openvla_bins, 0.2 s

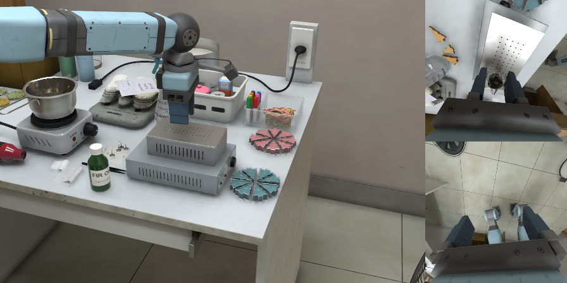R 207 294 286, 0 87 50, 7 50 -86, 94. L -64 -59 1083, 0 87 50, -20 49 -85, 36. Camera 628, 0 -87 -50

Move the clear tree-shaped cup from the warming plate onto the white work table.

128 128 128 128 128 128 255 127 127 127 128 128 128 93
